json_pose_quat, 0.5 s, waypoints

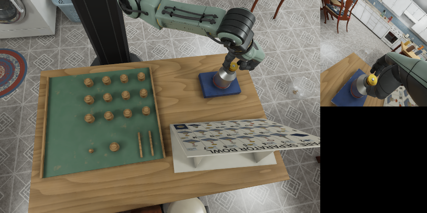R 497 544 161, 1 0 -100, -11 99 0, 42, tips 19 25 148, 30 87 150, 8 87 149, -13 48 80. Base. Camera 821 172 707, -34 11 -94, 15 99 6
{"arm": {"position": [0.497, 0.544, 0.161], "rotation": [0.004, -0.055, 0.998, 0.000], "gripper": 0.042, "thumb": [0.019, 0.025, 0.148], "index": [0.030, 0.087, 0.150], "middle": [0.008, 0.087, 0.149], "ring": [-0.013, 0.048, 0.080]}, "base": [0.000, 0.000, 0.000]}

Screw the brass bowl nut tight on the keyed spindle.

{"arm": {"position": [0.496, 0.543, 0.162], "rotation": [0.000, -0.070, 0.998, -0.001], "gripper": 0.043}}
